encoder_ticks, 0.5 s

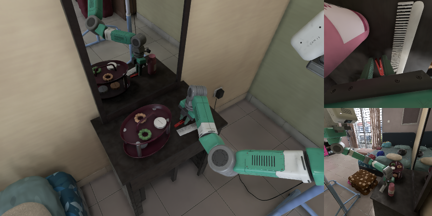R joints -44 54 73 78 -41 -93 59, 586 87 16, 13 14 -98, -99 -10 -14, 26. Torso joints 31. Base. Camera 73 566 908, 55 -36 -75, -53 -85 1
1543,2661,2880,2934,1586,990,2717,26,31,0,0,2048

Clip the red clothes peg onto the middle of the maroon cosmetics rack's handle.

1543,2661,2880,2934,1586,991,2717,6,31,0,0,2048
